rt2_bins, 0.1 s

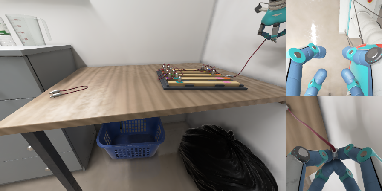R 515 -690 216, 9 -62 -78, -88 -43 23, 1, tips 0 -11 120, 13 0 121, 0 4 116, -5 0 116. L 233 280 309, -17 0 -99, 70 -71 -12, 34, tips 0 24 123, 24 0 123, 0 -24 123, -24 0 123. Base. Head -14 29. Camera 166 -22 204, 85 -22 -48, -25 -97 0

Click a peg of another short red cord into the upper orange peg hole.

0 114 132 123 125 130 117 255 128 128 128 128 128 128 128 128 128 128 128 128 128 128 128 128 128 128 185 128 128 128 128 128 128 128 128 128 128 128 128 128 128 128 128 128
